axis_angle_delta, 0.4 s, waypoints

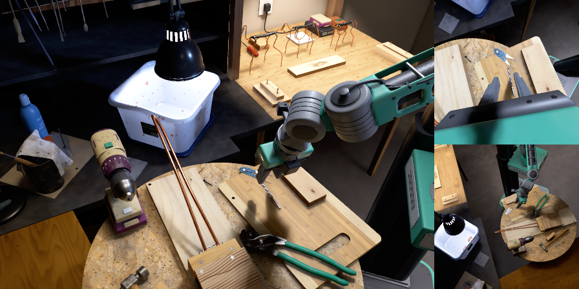R 184 -478 80, -26 -22 -94, -65 76 0, 36. Camera 799 -422 726, -71 -22 -67, -31 95 1

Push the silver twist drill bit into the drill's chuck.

position: -0.3 0.7 -4.5; rotation: -0.15 -0.37 -0.91 0.2; gripper: 2.0
